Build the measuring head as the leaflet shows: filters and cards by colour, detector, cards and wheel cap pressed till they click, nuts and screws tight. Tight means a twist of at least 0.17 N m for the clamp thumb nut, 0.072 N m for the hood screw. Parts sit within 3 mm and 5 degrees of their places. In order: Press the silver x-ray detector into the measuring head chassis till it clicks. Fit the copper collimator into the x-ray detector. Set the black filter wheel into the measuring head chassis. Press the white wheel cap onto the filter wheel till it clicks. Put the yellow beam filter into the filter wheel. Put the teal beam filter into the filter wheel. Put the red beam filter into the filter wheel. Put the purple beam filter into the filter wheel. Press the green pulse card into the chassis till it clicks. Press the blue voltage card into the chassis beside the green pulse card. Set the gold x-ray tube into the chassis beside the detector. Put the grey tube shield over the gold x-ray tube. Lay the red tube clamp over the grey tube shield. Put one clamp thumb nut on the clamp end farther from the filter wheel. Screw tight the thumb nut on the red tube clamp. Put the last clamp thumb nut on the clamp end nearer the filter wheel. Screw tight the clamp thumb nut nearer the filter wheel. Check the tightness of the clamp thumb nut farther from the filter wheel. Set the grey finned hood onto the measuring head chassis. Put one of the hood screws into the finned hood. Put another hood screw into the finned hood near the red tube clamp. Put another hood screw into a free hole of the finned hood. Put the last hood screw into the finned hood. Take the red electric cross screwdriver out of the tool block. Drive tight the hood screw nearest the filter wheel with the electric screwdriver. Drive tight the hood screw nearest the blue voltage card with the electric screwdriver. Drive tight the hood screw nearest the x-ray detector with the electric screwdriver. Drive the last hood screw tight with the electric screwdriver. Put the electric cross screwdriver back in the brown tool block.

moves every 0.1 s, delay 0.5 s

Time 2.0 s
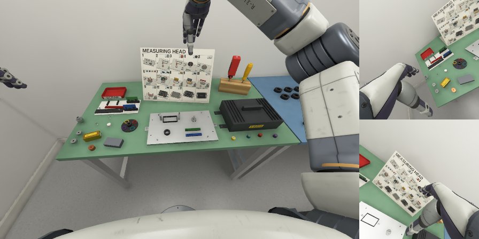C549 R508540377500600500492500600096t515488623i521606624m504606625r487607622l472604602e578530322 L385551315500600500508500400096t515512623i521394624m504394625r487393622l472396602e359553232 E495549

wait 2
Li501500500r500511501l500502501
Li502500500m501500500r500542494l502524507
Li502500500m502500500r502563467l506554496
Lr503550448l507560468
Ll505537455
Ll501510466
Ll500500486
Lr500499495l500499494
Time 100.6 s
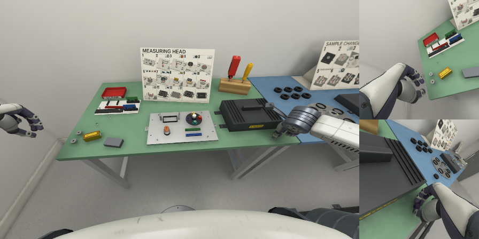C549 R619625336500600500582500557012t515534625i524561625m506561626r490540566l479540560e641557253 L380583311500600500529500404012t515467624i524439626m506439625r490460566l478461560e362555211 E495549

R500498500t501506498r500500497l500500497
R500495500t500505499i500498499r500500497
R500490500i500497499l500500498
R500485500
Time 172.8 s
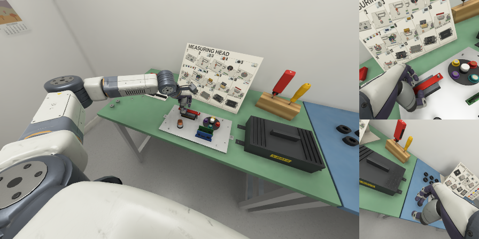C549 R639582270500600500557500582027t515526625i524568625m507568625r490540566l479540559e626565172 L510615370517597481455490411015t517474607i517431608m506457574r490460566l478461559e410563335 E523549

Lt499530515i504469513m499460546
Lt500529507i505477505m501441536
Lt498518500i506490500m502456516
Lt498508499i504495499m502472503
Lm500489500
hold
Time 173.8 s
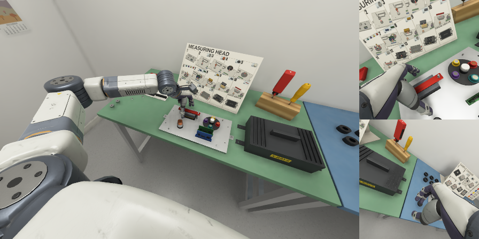C549 R639582270500600500557500582027t515526625i524568625m507568625r490540566l479540559e626565172 L510616370517597481455490411096t515512623i524394624m506395625r490460566l478461559e410563335 E523549

L482472503500495501500t500487501i500514501m500512500
L467480505501492502500t500488500i500511500m500512500e479486488
L456492507501489503500t500489500i500511500m500512500
L450501508501488503500t500488500i500511500m500512500
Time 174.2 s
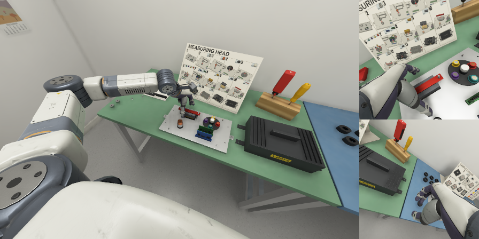C549 R639582270500600500557500582027t515526625i524568625m507568625r490540566l479540559e626565172 L510612370517597481455491411096t515511623i524396625m506395625r490460566l478461559e410562335 E523549

L449504509501487503500t500487500i500511500m500512500
L450505508501488504500t500489500i500510500m500512500
L450505509501488504500t500491500i500505500m500505500
L450505508501488504500t500498500i500504500m500505500
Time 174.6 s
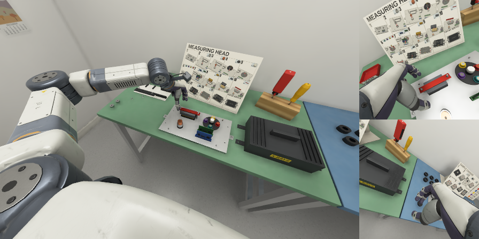C549 R639582270500600500557500582027t515526625i524568625m507568625r490540566l479540559e626565172 L495604372516597485468491406063t515493624i524416626m506413625r490460566l478461559e401557330 E523549

L449505508501487504500t500497500
L450505508501487503500t500497499i499504499m500503499
L451505509501488503500t500498500i500501500m500501500
L451504509502488504500
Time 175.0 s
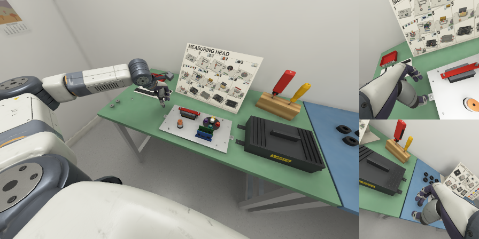C549 R639582270500600500557500582027t515526625i524568625m507568625r490540566l479540559e626565172 L473606376514598489486491401039t515480625i524426626m506425625r490460566l478461559e389557320 E523549

L450505508501488504500i500499500
L450505508501488504500
L450505509501487503500
L450505509501487503500
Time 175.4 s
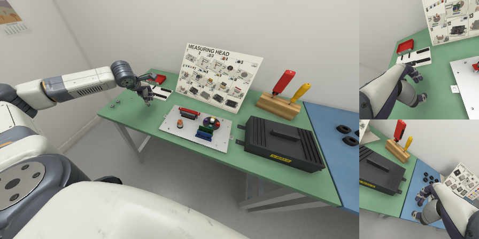C549 R639582270500600500557500582027t515526625i524568625m507568625r490540566l479540559e626565172 L453608379512599492503492400034t515478624i523429625m506428625r490460566l478461559e380556309 E523549

L450504509502487504500
L450504508502488504500
L451505508501488504500
L454505508501489503500
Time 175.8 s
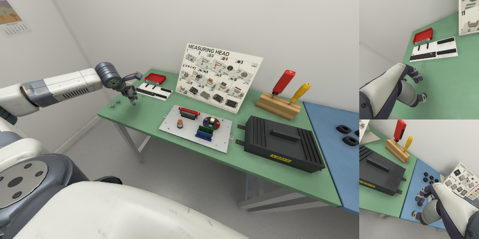C549 R639582270500600500557500582027t515526625i524568625m507568625r490540566l479540559e626565172 L432610383508600496521494403035t515478625i523429625m506428625r490460566l478461559e375555301 E523549

L460505507501490503500
L472509505501493502500
L486513503501496502500
L495510501500498501500
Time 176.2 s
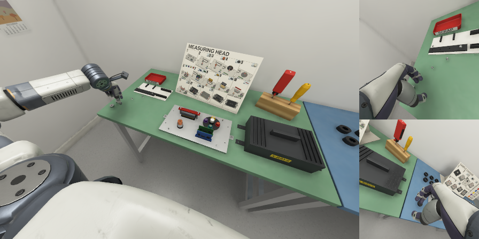C549 R639582270500600500557500582027t515526625i524568625m507568625r490540566l479540559e626565172 L407613387502600499541498409035t515478625i523428625m506428625r490460566l478461559e372554295 E523549

hold
L500500500
hold
L500501500
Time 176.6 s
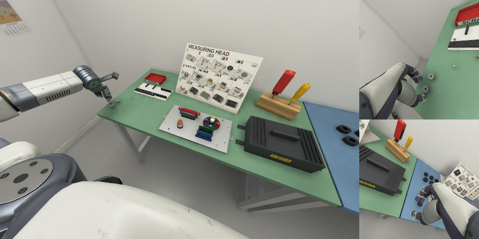C549 R639582270500600500557500582027t515526625i524568625m507568625r490540566l479540559e626565172 L397616389500600500549500413035t515478625i523428625m506428625r490460566l478461559e372554294 E523549

L500505500
L499511500
L499514500
L500514500
L500511500
L500508500
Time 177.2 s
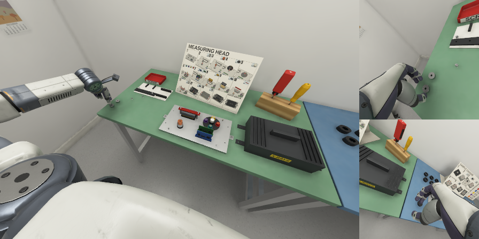C549 R639582270500600500557500582027t515526625i524568625m507568625r490540566l479540559e626565172 L397617389500600500550500413035t515478625i523428625m506428625r490460566l478461559e372554294 E523549

hold
hold
hold
Lt500494500i500504500m500505500
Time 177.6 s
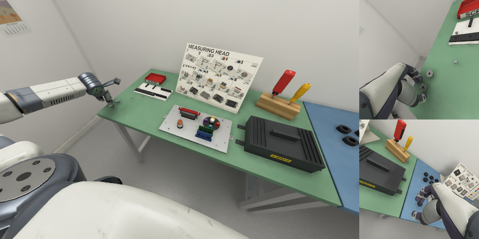C549 R639582270500600500557500582027t515526625i524568625m507568625r490540566l479540559e626565172 L397623389500600500550500413035t515478625i523428625m506428625r490460566l478461559e372554295 E523549

hold
Lt500495500i500504500m500505500
Lt500495500i500504500m500505500
Lt500495500i500504500m500505500
Li500504500m500505500
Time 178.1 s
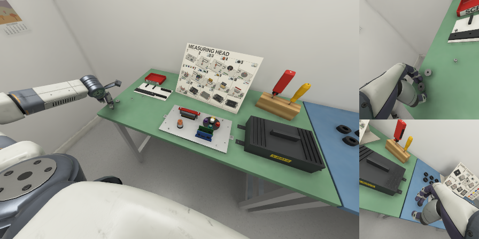C549 R639582270500600500557500582027t515526625i524568625m507568625r490540566l479540559e626565172 L397624389500600500550500413034t515478625i523429625m506428625r490460566l478461559e372554295 E523549

Lt500500499i500502500m500501500
Lt500495498m500502498
Lt501489497i499503499m500504498r500500498l501499498
Lt501485496i499505498m500506497r500500497
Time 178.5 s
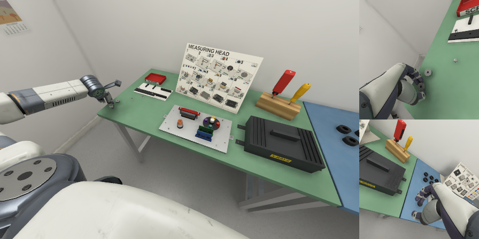C549 R639582270500600500557500582027t515526625i524568625m507568625r490540566l479540559e626565172 L397624389500600500550500413021t515471625i523434625m506435625r490460566l478461559e372554295 E523549

L500499500i499506498m500506498r500500497l501499497
L500495500t501488497r500500497
L500490500r500500497l500500498
L500485500r500500497l500500498
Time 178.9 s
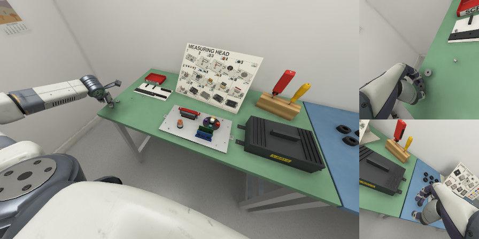C549 R639582270500600500557500582027t515526625i524568625m507568625r490540566l479540559e626565172 L396624389500600500550500413018t515470624i524436625m506437625r490460566l478461559e372554295 E523549

L500483500r500500497l500500498
L500484500
L500488500r500499497l500499498
L500494500
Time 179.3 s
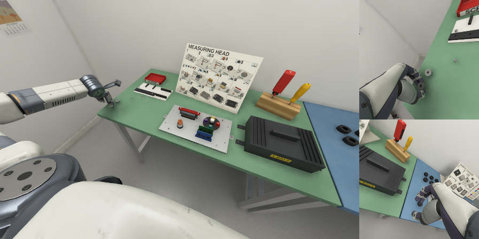C549 R639582270500600500557500582027t515526625i524568625m507568625r490540566l479540559e626565172 L397623389500600500550500413017t516468624i523435625m506437625r490460562l479460556e372554295 E523549

hold
Lt500488496r500499499l500499498
hold
L504499500500501500500
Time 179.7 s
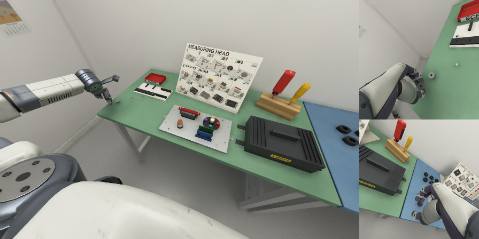C549 R639582270500600500557500582027t515526625i524568625m507568625r490540566l479540559e626565172 L397616389500600500550500413017t516468624i523435625m506437625r490460559l479460554e372553294 E523549

L512498498500502500500r499498499
L523497496501503500500
L534496494500503500500
L543495493500504500500
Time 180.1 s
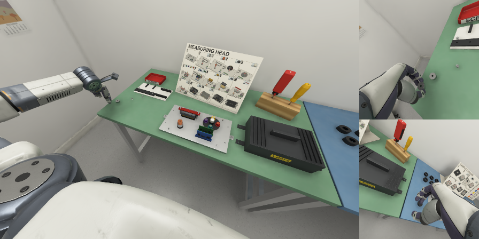C549 R639582270500600500557500582027t515526625i524568625m507568625r490540566l479540559e626565172 L397616389500600500550500413016t515468624i523435625m506437625r490459556l478458551e372553293 E523549

L549494492500505500500
L551493492500506500500
L552493491500506500500
L553494491500506500500
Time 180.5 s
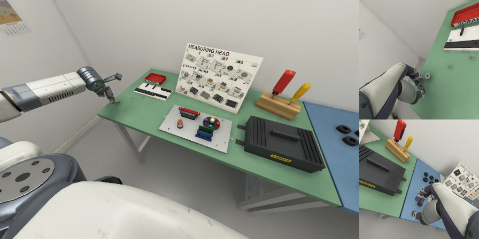C549 R639582270500600500557500582027t515526625i524568625m507568625r490540566l479540559e626565172 L406614387500600500547500411016t515468624i523435625m506437625r490457556l478458550e373554295 E523549

L553494492499506500500
L552494492499505500500
L552493491500505500500e522503529
L552493491500506499500e524503528
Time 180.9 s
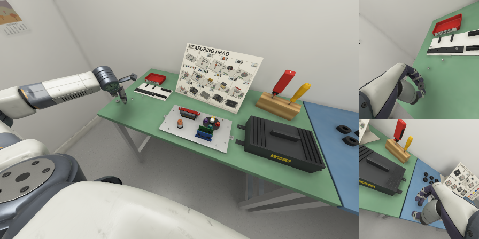C549 R639582270500600500557500582027t515526625i524568625m507568625r490540566l479540559e626565172 L427612384500600501539501408016t515468624i523435625m506437625r490457556l478458550e376556303 E523549

L552493491500506499500e528505529
L553494491499506500500
L552493492500505500500
L553493492500505500500
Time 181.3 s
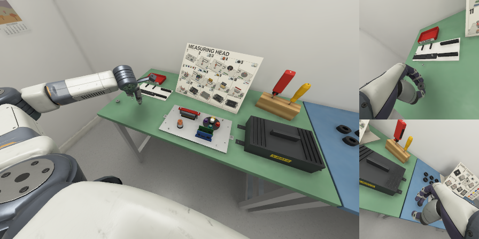C549 R639582270500600500557500582027t515526625i524568625m507568625r490540566l479540559e626565172 L453609380499600501530501405016t515468624i523435625m506437625r490457556l478458550e385560315 E523549

L552493491500506500500
L551493491500506500500e539501523
L547495492500505500500e539497520
L537499494500504500500t501489497i499507498
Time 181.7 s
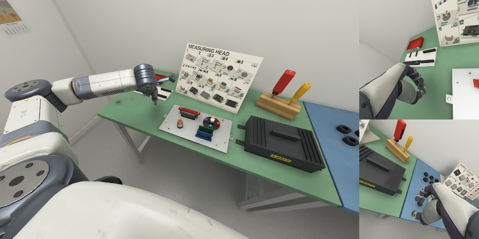C549 R639582270500600500557500582027t515526625i524568625m507568625r490540566l479540559e626565172 L475606376500600500522500403016t515468624i523435625m506437625r490457556l478458550e398562328 E523549

L524506496
L512509498500501499500
hold
L500501500
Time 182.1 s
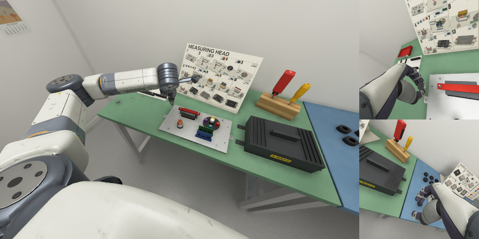C549 R639582270500600500557500582027t515526625i524568625m507568625r490540566l479540559e626565172 L494603373500600500515500401016t515468624i523435625m506437625r490457556l478458550e416563338 E523549

hold
hold
L500503500499501500500
L499506500
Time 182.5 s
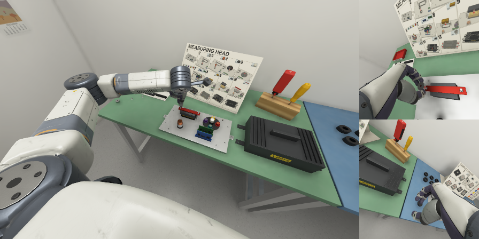C549 R639582270500600500557500582027t515526625i524568625m507568625r490540566l479540559e626565172 L501606372500600500513500401017t515468624i523436625m506437625r490457556l478458550e421564340 E523549

L499506500
L500505500
L500504500
L500504500
hold
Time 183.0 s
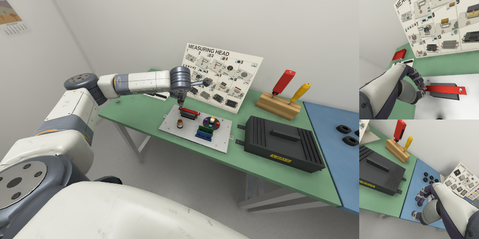C549 R639582270500600500557500582027t515526625i524568625m507568625r490540566l479540559e626565172 L501607372500600500512500401017t515468624i523436625m506437625r490457556l478458550e421565340 E523549

hold
hold
L500502500t502486496i499508498m499507497
L500505500501497500500t502485495m499508497
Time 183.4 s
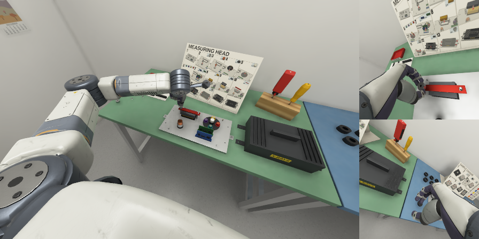C549 R639582270500600500557500582027t515526625i524568625m507568625r490540566l479540559e626565172 L501609372500600499512499401017t515468624i523436625m506437625r490457556l478458550e421566340 E523549

L500504500500480500500i499509497
L501502499500463500500e536498511
L502501499499455501500e541483513
L501501500499453501500e540473511
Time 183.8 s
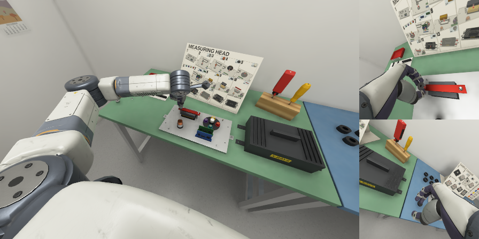C549 R639582270500600500557500582027t515526625i524568625m507568625r490540566l479540559e626565172 L501610372500600500513500401016t515468624i523436625m506438625r490457556l478458550e421566340 E523549

Re500498499 L501501500500453501500t507485496m500509497e539467508
Re500499500 L500500500500452501500e537465505
L500500499499452500500e534471502
Re500502501 L501500500500460500500t509485496e526474499
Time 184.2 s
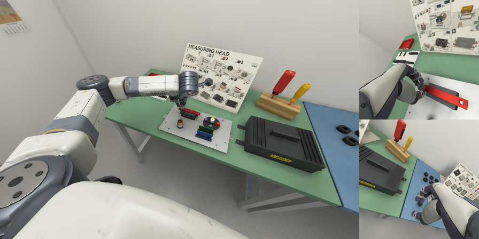C549 R639582270500600500557500582027t515526625i524568625m507568625r490540566l479540559e626565172 L501610372500600500554500416016t512468624i524437625m505437625r490457556l478458550e432564343 E523549

L501500501500495500500e511473498
L500499501500533500500e487476497
L499500501500552499500t511487496i498510497m500505498
L499500502500557499500e464487495
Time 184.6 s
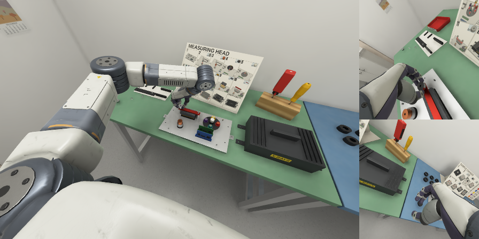C549 R639582270500600500557500582027t515526625i524568625m507568625r490540566l479540559e626565172 L502611372500600500598500479013t511466623i524436625m505440625r490457556l478458550e448551346 E523549

L500500503500558500500i498512497m501502499
L501500503500558500500e455493490
L502500502500558500500
L503500502500558499500t504485495m500501499e450502484
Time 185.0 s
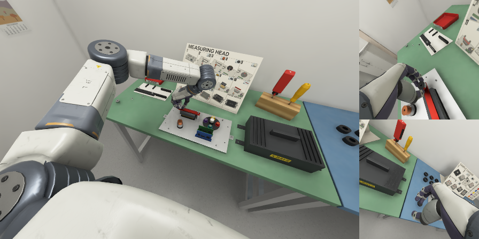C549 R639582270500600500557500582027t515526625i524568625m507568625r490540566l479540559e626565173 L501611371500600500585500447013t515466624i524435625m505442624r490457556l478458550e445541345 E523549

L503500501500557499500
L503500500501555499500e458504481
L503500499501548499500
L503500498500541500500
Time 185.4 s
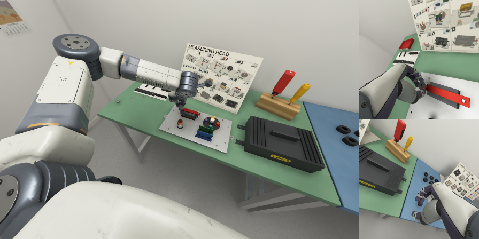C549 R639582270500600500557500582027t515526625i524568625m507568625r490540566l479540559e626565173 L500611372499600499518500402013t516467624i524435625m506442624r490457556l478458550e426538341 E523549

L503500498500538500500
L503500498500537499500
L503500497500535499500
L503500497500534499500e498518502
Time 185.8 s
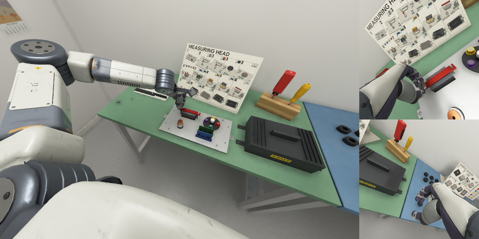C549 R639582270500600500557500582027t515526625i524568625m507568625r490540566l479540559e626565172 L500610372499600500439499421013t515466624i524435625m505442624r490457556l478458550e409539333 E523549

L502500497500536499500e502527505
L502500497500540499500e508535508
Re500502501 L502500497500543500500e516535511
L501500497500548500500
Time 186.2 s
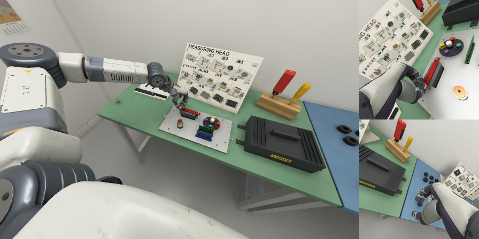C549 R639582270500600500557500582027t515526625i524568625m507568625r490540566l479540559e626565172 L500610373499600500411499455013t515466624i524435625m505441624r490457556l478458550e406541332 E523549

L501501497500554500500
L501501496500557500500
L500501496500557500500t505488496e551504517
L500501497499557500500t502494499i499505499m500501500e553498513
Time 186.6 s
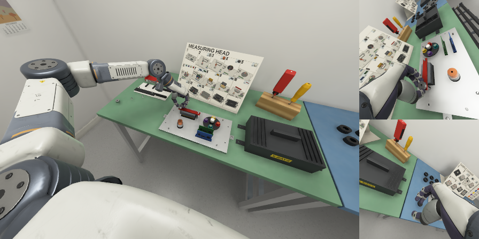C549 R639582270500600500557500582027t515526625i524568625m507568625r490540566l479540559e626566172 L501611373499600500402499518013t515466624i524435625m505441624r490457556l478458550e409554335 E523549

Re500498499 L499500497500556501500t501500500i500499500m500499500
L498500498500524501500t500502500i500497500m500497500
L497501499500480500500t501503500i500495500m500494500
L496501500500453500500t501507500i500493500m500490501r500501502l500501501
